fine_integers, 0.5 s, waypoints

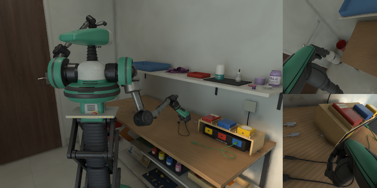R 219 -624 57, 21 -8 -97, -41 -91 -1, 0, tips 17 38 106, 19 51 108, 7 44 67, -10 42 59, -21 41 53. L 484 77 625, 0 0 -100, -100 0 0, 96, tips 15 12 123, 21 -106 124, 4 -106 125, -13 -107 122, -28 -104 102. Base. Camera -1097 -320 636, 97 2 -26, 2 -100 -1
21949,-62367,5677,30158,-6447,3420,0,1749,3841,10585,1927,5094,10752,663,4371,6656,-1005,4169,5885,-2123,4071,5326,48381,7693,62542,22202,-22201,-54,9600,1505,1201,12308,2108,-10567,12423,399,-10621,12530,-1253,-10690,12154,-2813,-10438,10221,0,0,0

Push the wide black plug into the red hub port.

27316,-59508,4144,30750,-3775,3640,1439,1748,2585,10702,1710,6732,10770,663,4349,7447,-1000,4008,6567,-2161,4027,5751,48387,7689,62560,22215,-22206,2,9600,1505,1201,12308,2108,-10567,12423,399,-10621,12529,-1253,-10690,12154,-2813,-10438,10221,1,-9,3
